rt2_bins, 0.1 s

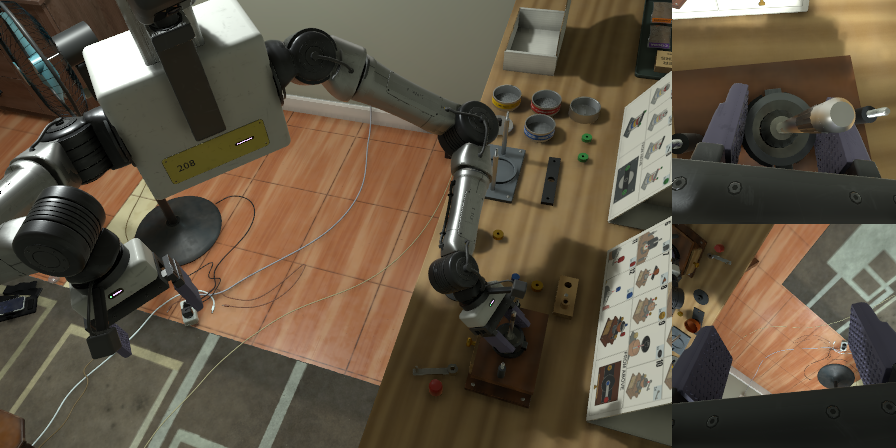R 521 -168 587, 18 19 -96, 4 -98 -18, 94. L 574 370 122, 68 36 -64, 46 -89 0, 53. Camera 981 -41 1202, -60 17 -78, 42 90 -14

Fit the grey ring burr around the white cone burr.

0 128 128 128 128 128 128 0 128 128 128 128 128 128 83
